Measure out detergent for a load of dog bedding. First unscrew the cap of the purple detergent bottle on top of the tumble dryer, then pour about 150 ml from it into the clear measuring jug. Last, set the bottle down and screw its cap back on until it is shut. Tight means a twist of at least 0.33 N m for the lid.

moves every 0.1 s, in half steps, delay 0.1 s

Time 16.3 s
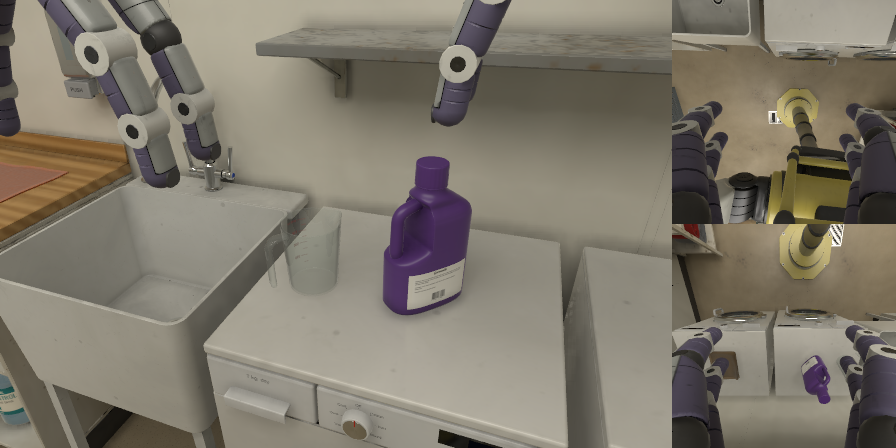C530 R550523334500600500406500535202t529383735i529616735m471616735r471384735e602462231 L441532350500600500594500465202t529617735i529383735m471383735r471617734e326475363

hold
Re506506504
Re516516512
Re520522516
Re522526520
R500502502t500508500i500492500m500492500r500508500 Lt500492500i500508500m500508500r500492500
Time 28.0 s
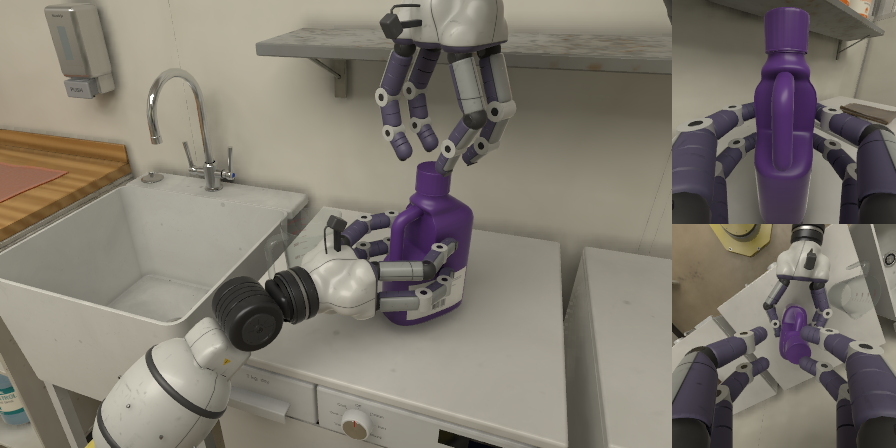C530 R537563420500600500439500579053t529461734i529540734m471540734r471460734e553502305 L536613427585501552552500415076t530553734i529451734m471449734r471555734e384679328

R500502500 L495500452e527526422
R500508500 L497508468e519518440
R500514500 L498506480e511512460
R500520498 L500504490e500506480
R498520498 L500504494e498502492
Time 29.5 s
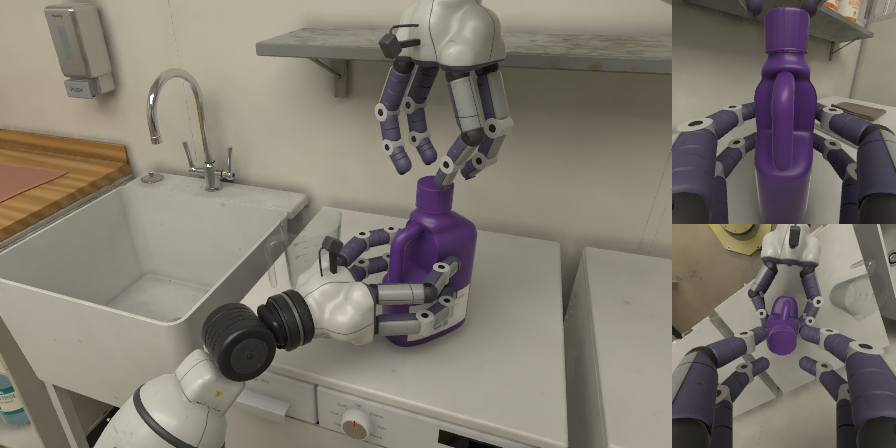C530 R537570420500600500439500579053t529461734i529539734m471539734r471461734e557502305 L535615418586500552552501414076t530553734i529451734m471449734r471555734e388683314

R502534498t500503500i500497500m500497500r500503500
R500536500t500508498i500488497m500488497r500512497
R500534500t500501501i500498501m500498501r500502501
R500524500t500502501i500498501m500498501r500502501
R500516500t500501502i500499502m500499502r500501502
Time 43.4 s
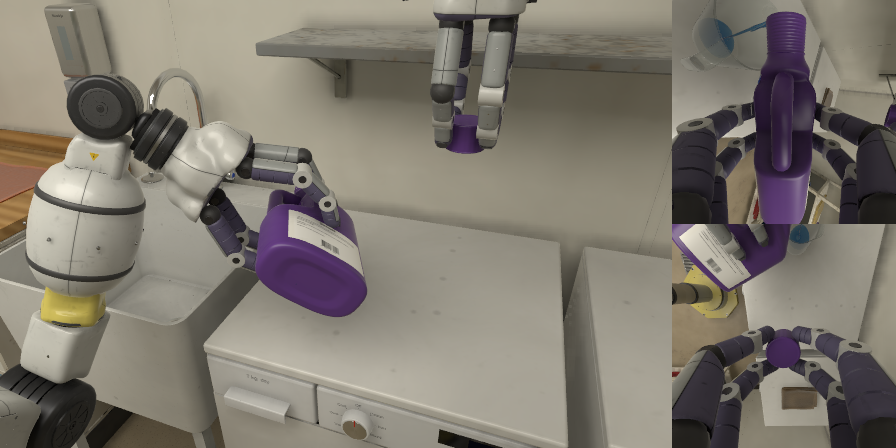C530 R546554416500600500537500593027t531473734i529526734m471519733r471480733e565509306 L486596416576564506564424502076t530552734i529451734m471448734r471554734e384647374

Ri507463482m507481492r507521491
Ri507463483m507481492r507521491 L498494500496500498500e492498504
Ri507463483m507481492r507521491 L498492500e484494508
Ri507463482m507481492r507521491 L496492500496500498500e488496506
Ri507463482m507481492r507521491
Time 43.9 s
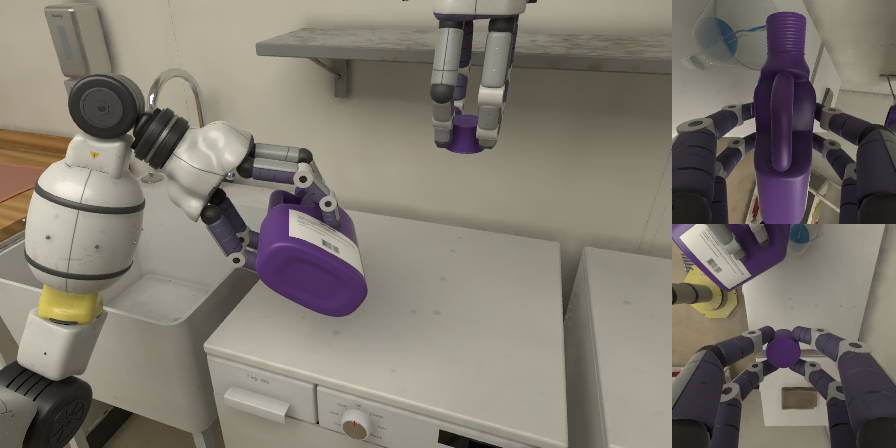C530 R546554416500600500537500593027t531473734i529526734m471519733r471480733e565509306 L486596416576565506565424503076t530552734i529451734m471448734r471554734e381646375

Ri507463482m507481492r507521491
Ri507463482m507481492r507521491
Ri507463482m507481492r507521491
Ri507463482m507481492r507521491
Ri507463482m507481492r507521491
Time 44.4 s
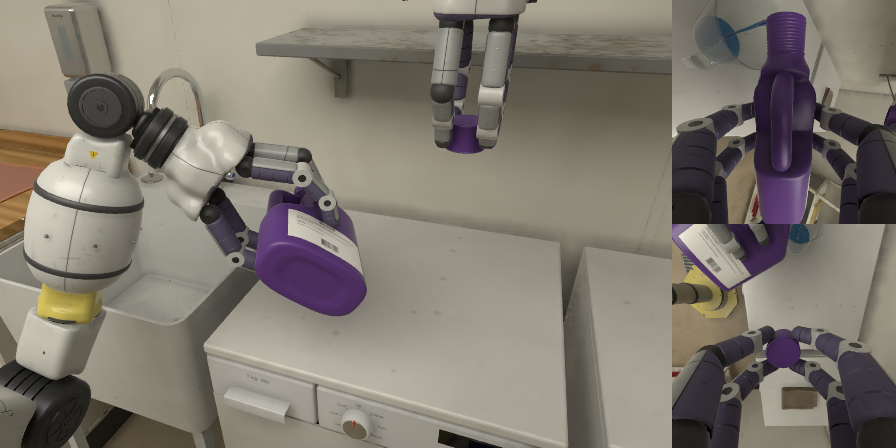C530 R546554416500600500537500593027t531473734i529526734m471519733r471480733e565509306 L486596416576565505564424503076t530552734i529451734m471448734r471554734e381646375

Ri507463482m507481492r507521491 L498492500496500498500e494498504
Ri507463482m507481492r507521491 L498490500494500498500e484492510
Ri507463482m507481492r507521491 Le484492508
Ri507463482m507481492r507521491 L498492500
Ri507463482m507481492r507521491 L498494500498500496500
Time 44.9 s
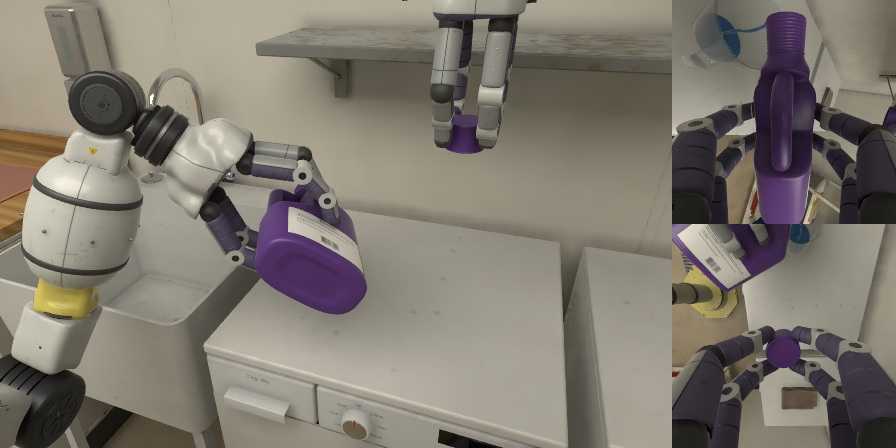C530 R546554416500600500537500593027t531473734i529526734m471519733r471480733e565509306 L486595416576565504565424504076t530552734i529451734m471448734r471554734e379645377

Ri507463482m507481492r507521491 L498494500
Ri507463482m507481492r507521491
Ri507463482m507481492r507521491
Ri507463482m507481492r507521491 L498492500496500498500e492496506
Ri507463482m507481492r507521491 L498490500e484490510
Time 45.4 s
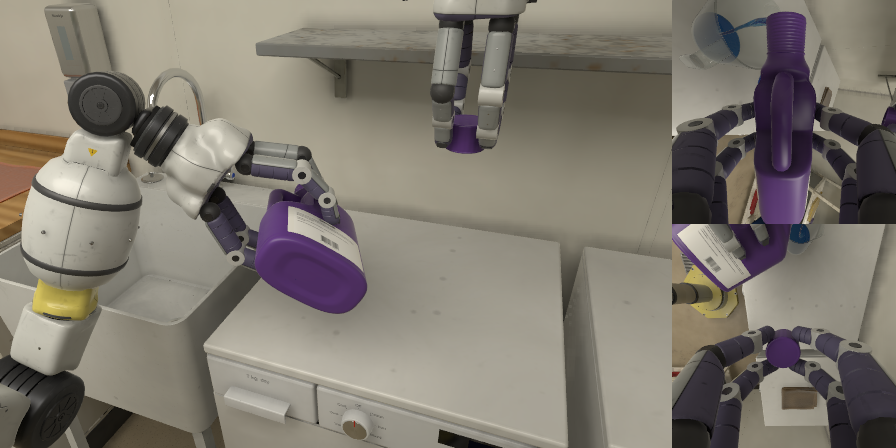C530 R547554416500600500537500593027t531473734i529526734m471519733r471480733e565509306 L486595416577564504564423505076t530552734i529451734m471448734r471554734e378645377

Ri507463482m507481492r507521491 L498492500496500498500e486492508
Ri507463482m507481492r507521491 L498492500e494498502
Ri507463482m507481492r507521491 Le500502498
Ri507463482m507481492r507521491
Ri507463482m507481492r507521491
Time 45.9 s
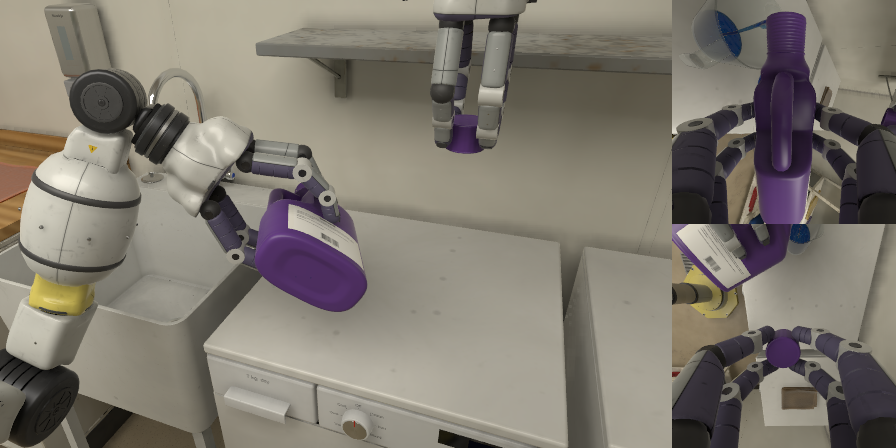C530 R546554416500600500537500593027t531473734i529526734m471519733r471480733e565509306 L486595417576564503564424506076t530552734i529451734m471448734r471554734e376644378

Ri507463482m507481492r507521491
Ri507463482m507481492r507521491
Ri507463482m507481492r507521491
Ri507463482m507481492r507521491
Ri507463482m507481492r507521491
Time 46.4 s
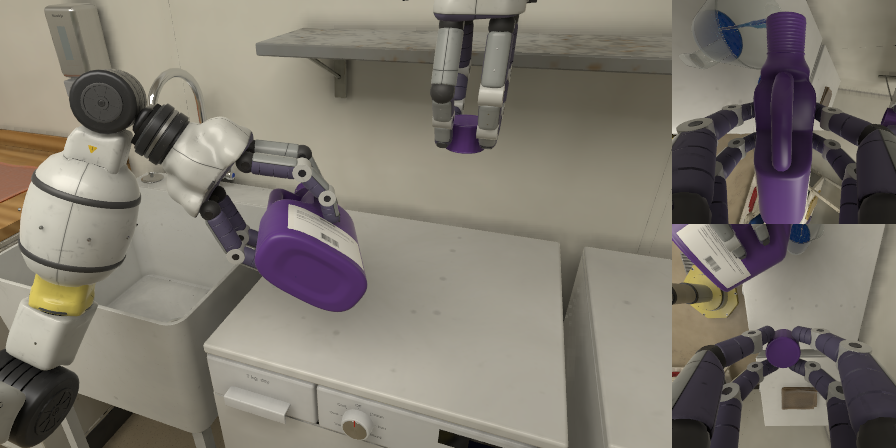C530 R546554416500600500537500593027t531473734i529526734m471519733r471480733e565509306 L486595417577564503564423506076t530552734i529451734m471448734r471554734e376644378

Ri507463482m507481492r507521491
Ri507463482m507481492r507521491
Ri507463482m507481492r507521491 Le486496506
Ri507463482m507481492r507521491
Ri507463482m507481492r507521491 L496492500e486494504
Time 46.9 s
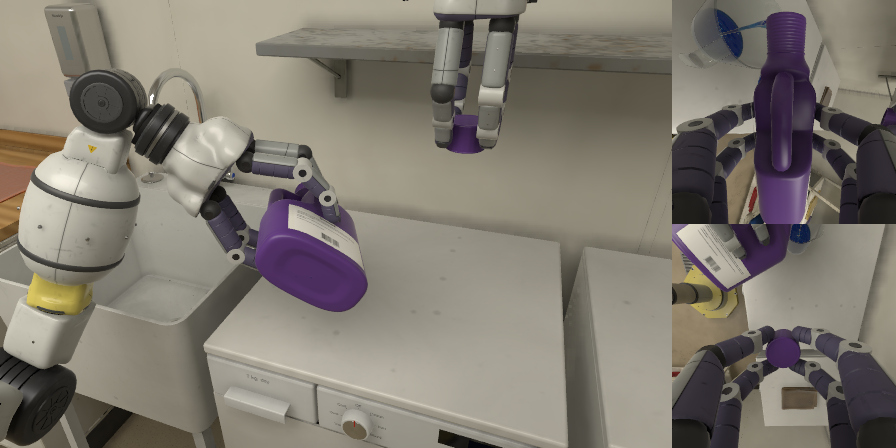C530 R547554416500600500537500593027t531473734i529526734m471519733r471480733e565509306 L486595417576564503564424506076t530552734i529451734m471448734r471554734e375643378

Ri507463482m508481492r507521491 Le492498500
Ri507463482m508481492r507521491 L498494498
Ri507463482m508481492r507521491
Ri507463482m508481492r508521491
Ri507463482m508481492r508521491
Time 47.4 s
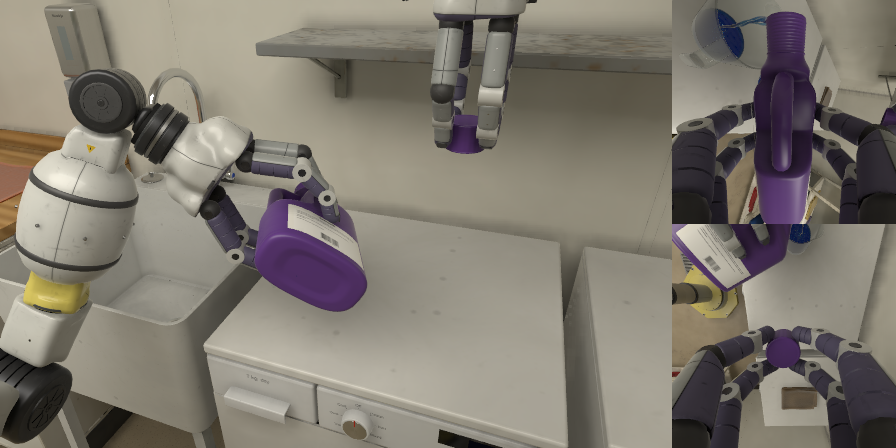C530 R547554416500600500537500593027t531473734i529526734m471519733r471480733e565509306 L486595417576564503564423506076t530552734i529451734m471448734r471554734e373643379

Ri507463482m508481493r508521492
Ri507463482m508481493r508521492
Ri507463482m508481492r508521491
Ri507463482m508481492r508521491
Ri507463482m508481492r508521491
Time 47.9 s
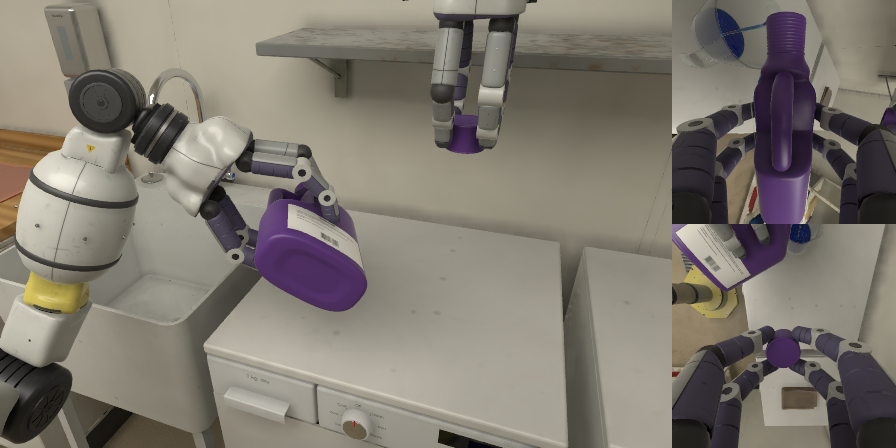C530 R546554416500600500537500593027t531473734i529526734m471519733r471480733e565509306 L486595417577564503564423506076t530552734i529451734m471448734r471554734e373643379

Ri507463482m508481492r508521491
Ri507463482m508481492r508521491 L498498498502500498500e478498502
Ri507463482m508481493r508521492 L498500496510500498500e466498501
Ri507463482m508481493r508521492 L496504494518500498500
Ri507463482m508481493r508521492 L498504492524500498500
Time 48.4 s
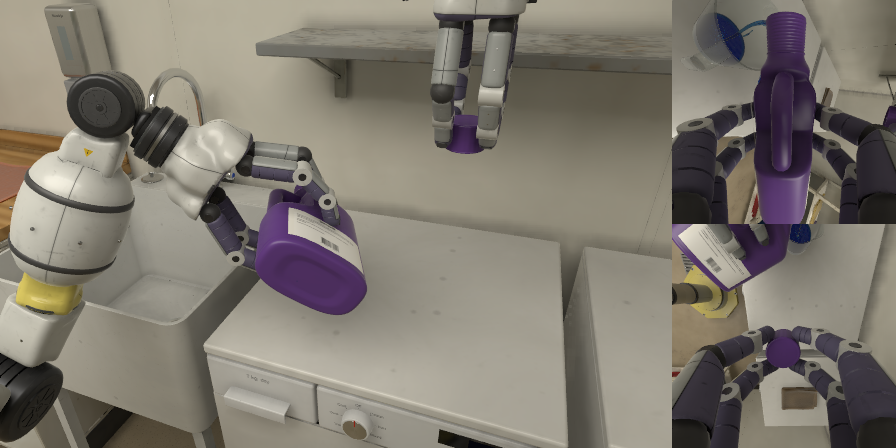C530 R546554416500600500537500593027t531473734i529526734m471519733r471480733e565509306 L486596416576564508564424500076t530552734i529451734m471448734r471554734e368643379

Ri507463482m508481492r508521491 L498506492528500501500
Ri507463482m508481492r508521491 L498504494530500501500
Ri507463482m508481492r508521491 L498502496530502499500
Ri507463482m508481492r508521491 L498502500530502499500e472516479
Ri507463482m508481492r508521491 L498504502530500499500
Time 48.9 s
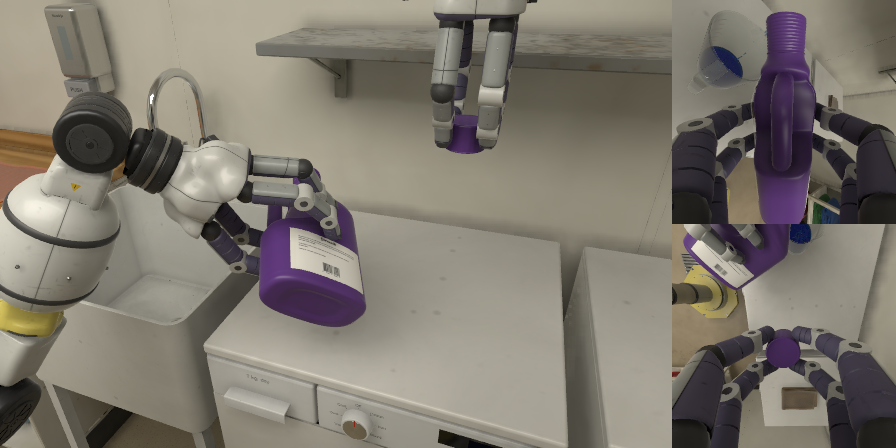C530 R546554416500600500537500593027t531473734i529526734m471519733r471480733e565509306 L486599416575560528566429477076t530552734i529451734m471448734r471554734e360646375

Ri507463482m508481492r508521491 L498502506530500499500
Ri507463482m508481493r508521492 L498504508530502501500
Ri507463482m508481493r508521492 L498504510528502501500
Ri507463482m508481492r508521491 L498506506526500498500
Ri507463482m508481492r508521491 L496506502528500499500e469524469
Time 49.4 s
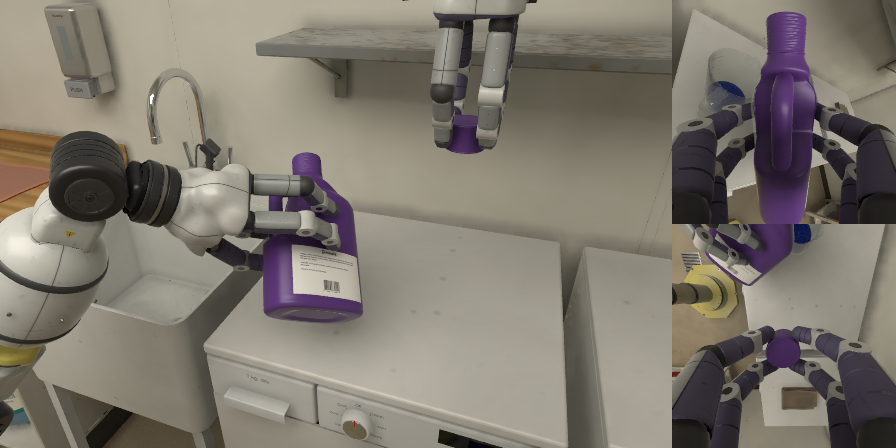C530 R547554416500600500537500593027t531473734i529526734m471519733r471480733e565509306 L486600420574550546567441456076t530552733i529451734m471448734r471554734e350650369

Ri507463482m508481492r508521491 L498510496530500501500
Ri507463482m508481492r508521491 L498514492528502501500
Ri507463482m508481492r508521491 L500516488528502499500
Ri507463482m508481493r508521492 L500516484528500499500
Ri507463482m508481493r508521492 L500514482528500501500
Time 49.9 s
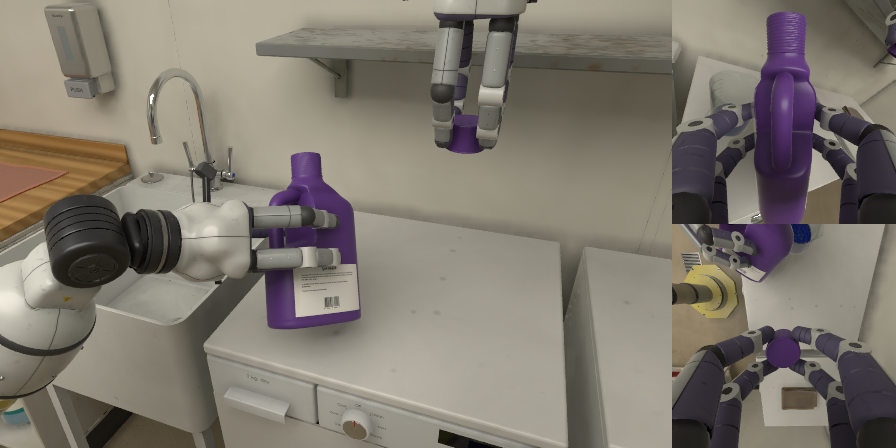C530 R546554416500600500537500593027t531473734i529526734m471519733r471480733e565509306 L486604418573534559568459440076t530552734i529451734m471448734r471554734e340657358

Ri507463482m508481492r508521491 L502508482524502500500e485530450
Ri507463482m508481492r508521491 L506500486514504500500e525546444
Ri507463482m508481492r508521491 L508492492504504498500e561554443
Ri508463482m508481492r508521491 L510494496500502498500e575556441
Ri508463482m508481492r508521491 L504496498502498498500e579556435
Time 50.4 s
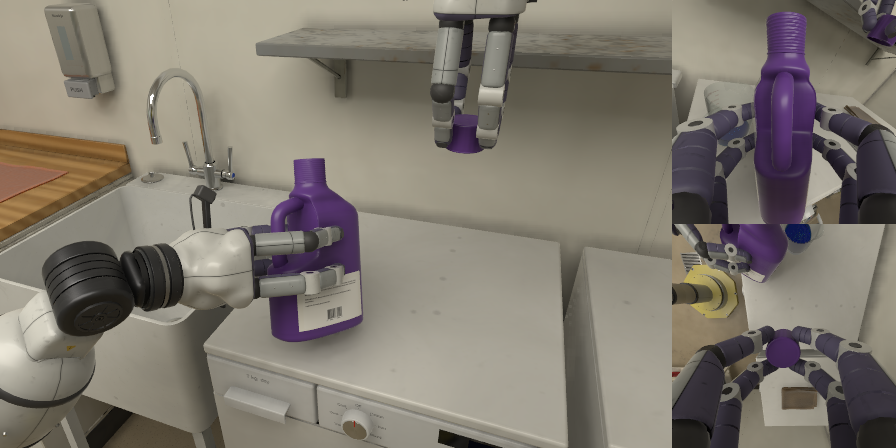C530 R547554416500600500537500593027t531473734i529526734m471519733r471480733e565509306 L488605416574525562567469433076t530552734i529451734m471448734r471554734e347669342

Ri508463482m508481492r508521491 L500500498e583554430
Ri508463482m508481492r508521491 L502496498502498500500e597552422
Ri508463482m508481492r508521491 L508490498504500498500e620548412
Ri508463482m508481492r508521491 L510488496504500498500e634542404
R500500498i508463482m508481492r508521491 L508494496504498498500e640534399
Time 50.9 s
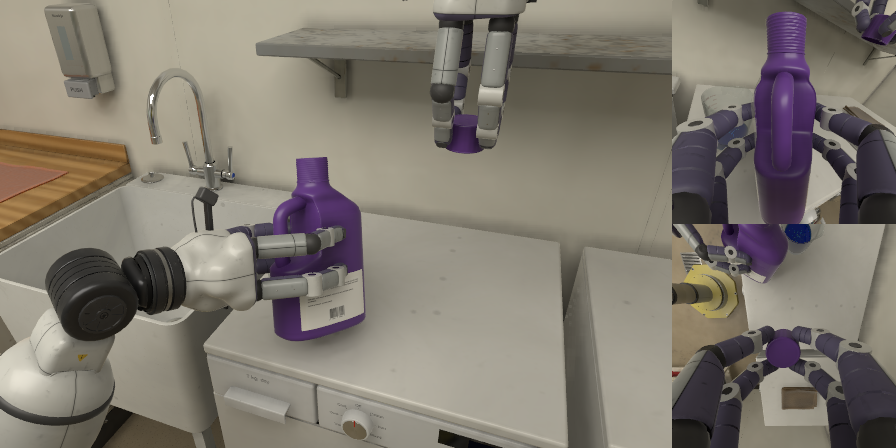C530 R546554416500600500537500593027t531473734i529526734m471519733r471480733e565509306 L489604416575522562566472430076t530552734i529451734m471448734r471554734e372682321

Ri508463482m508481492r508521491 L504500498e638522395
Ri508463482m508481492r508521491 L506506496502496500500e638510393
Ri508463482m508481492r508521491 L532498497510500500500e620500408
Ri508463482m507481492r508521491 L564492499516504500500e577498445
Ri508463482m507481492r508521491 L586488504520508498500e536496483
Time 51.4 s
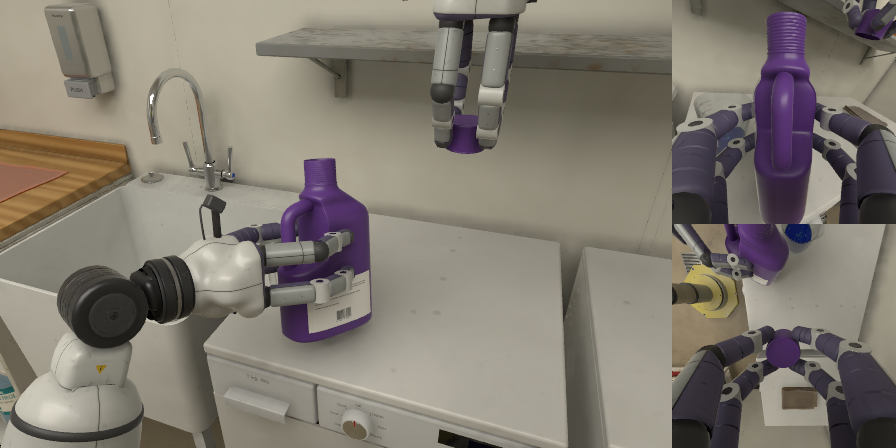C530 R546554416500600500537500593027t531473734i529526734m471519733r471480733e565509306 L495605416576517563565479427076t530552734i529451734m471448734r471554734e400684299

Ri508463482m507481492r508521491 L592488506520510496500e512498506
Ri508463482m507481492r508521491 L594496504520514496500e498498516
Ri508463482m507481492r508521491 L592508504518514496500e488500518
Ri508463482m507481492r508521491 L588522504518514496500e480502520
Ri508463482m507481492r508521491 L584530504516512498500e478502522
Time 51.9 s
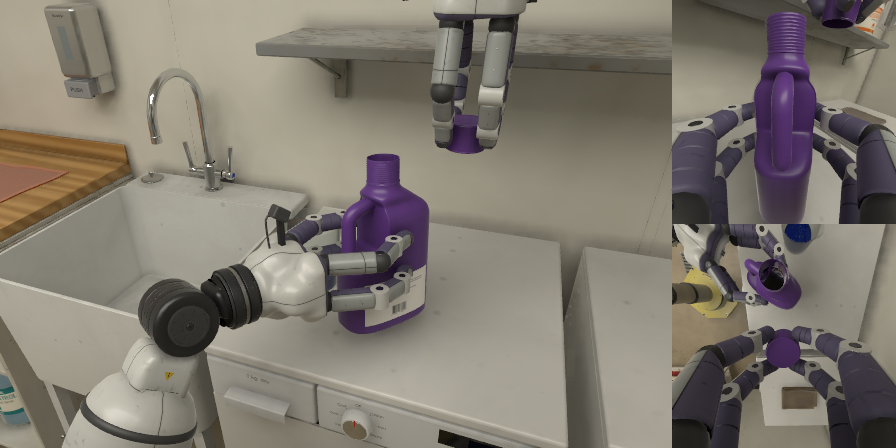C530 R546554416500600500537500593027t531473734i529526734m471519733r471480733e565509306 L520606418582504556557493418076t530552734i529451734m471448734r471554734e400684302

Ri508463482m507481492r508521491 L570532501514510498500e480500522
Ri508463482m507481493r508521492 L554528501510508498500e484500518
Ri508463482m507481493r508521492 L538524499e490500512
Ri508463482m507481492r508521491 L526518498500504500500e496500508
Ri508463482m507481492r508521491 L514510496e498500504
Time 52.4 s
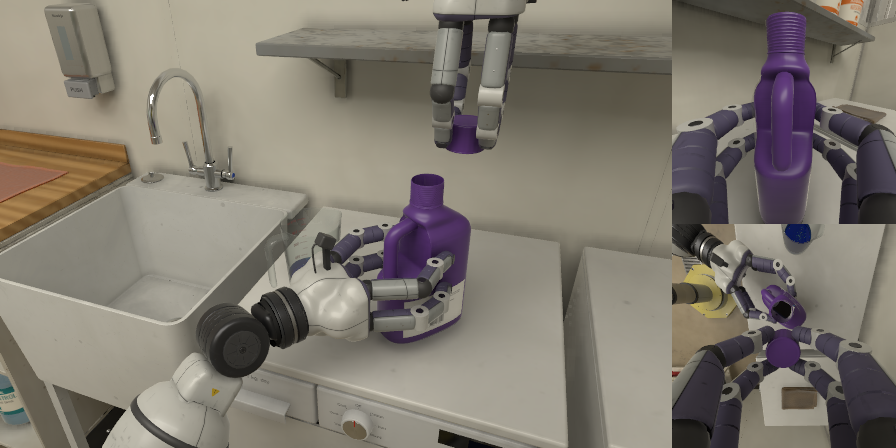C530 R546554416500600500537500593027t531473734i529526734m471519733r471480734e565509306 L533614419585499552552499415076t530552734i529451734m471448734r471554734e397684305

Ri508463482m507481492r508521491 L508504498e500500504
Ri508463482m507481492r508521491 Le500500502
Ri508463482m507481492r509521491
Ri508463482m507481492r509521491
Ri508463482m507481492r509521491
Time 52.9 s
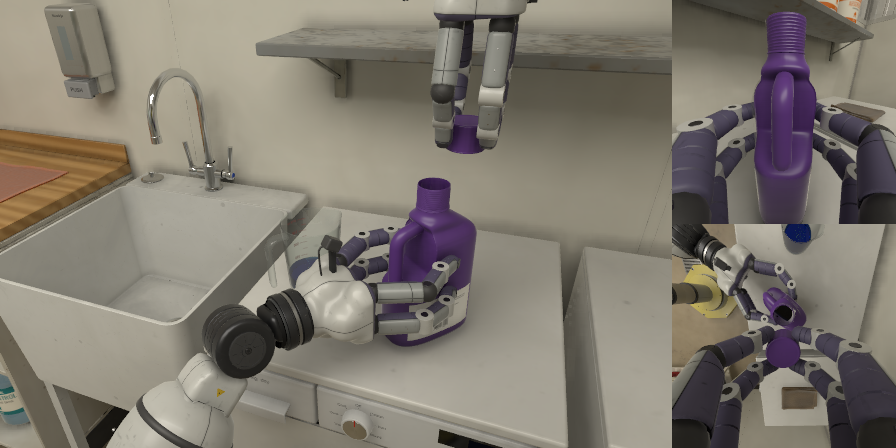C530 R547554416500600500537500593027t531473734i529526734m471519733r471480733e565509306 L535615418586500552552499414076t530552734i529451734m471448734r471554734e397684305

Ri508463482m507481492r509521491
Ri508463482m507481492r509521491
Ri508463482m507481492r509521491
Ri508463482m507481492r509521491
Ri508463482m507481492r509521491
